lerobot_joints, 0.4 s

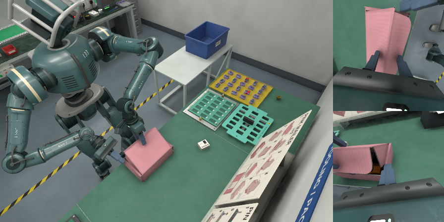R joints 31 45 -70 123 -13 -65 73, 462 -123 880, 85 16 -50, 18 -98 0, 0. L joints 101 11 -114 94 84 -64 -13, 480 -4 932, 26 -3 -97, -96 13 -26, 48. Torso joints 420. Base. Camera 974 -324 1755, -46 49 -74, 77 64 -6
{"right_j1.pos": 30.5, "right_j2.pos": 44.7, "right_j3.pos": -70.0, "right_j4.pos": 123.3, "right_j5.pos": -12.8, "right_j6.pos": -64.9, "right_j7.pos": 73.4, "right_grip.pos": 0, "left_j1.pos": 100.6, "left_j2.pos": 11.5, "left_j3.pos": -113.9, "left_j4.pos": 94.3, "left_j5.pos": 83.6, "left_j6.pos": -63.9, "left_j7.pos": -12.6, "left_grip.pos": 44, "t1.pos": 419.9, "forward.pos": 0.0, "left.pos": 0.0, "turn_left.pos": 0.0}

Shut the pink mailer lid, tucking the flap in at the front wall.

{"right_j1.pos": 30.5, "right_j2.pos": 44.8, "right_j3.pos": -70.0, "right_j4.pos": 123.2, "right_j5.pos": -12.8, "right_j6.pos": -64.8, "right_j7.pos": 73.6, "right_grip.pos": 0, "left_j1.pos": 99.4, "left_j2.pos": 11.0, "left_j3.pos": -119.0, "left_j4.pos": 100.3, "left_j5.pos": 64.3, "left_j6.pos": -59.7, "left_j7.pos": 3.0, "left_grip.pos": 44, "t1.pos": 419.8, "forward.pos": 0.1, "left.pos": 0.1, "turn_left.pos": 0.0}
